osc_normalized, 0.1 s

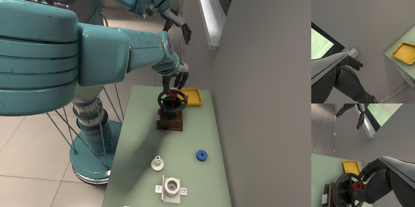R 421 -144 976, -1 0 -100, 67 74 -1, 34, tips 15 23 124, 24 71 126, 7 72 126. L 422 164 984, 0 0 -100, -100 0 0, 96, tips 15 12 123, 21 -106 124, 4 -106 125. Base. Camera 386 -591 1387, -3 67 -74, 100 8 2

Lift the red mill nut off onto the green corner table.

[0.004, 0.000, 0.003, -0.006, 0.001, -0.270, 0.30, 0.000, 0.000, 0.000, 0.000, 0.000, 0.000, 0.000, 0.000, 0.000, 0.000, 0.000, 0.000, 0.000, 0.000, 0.000, -1.00, 0.000, 0.000, 0.000, 0.000, 0.000, 0.000, 0.000, 0.000, 0.000, 0.000, 0.000, 0.000]
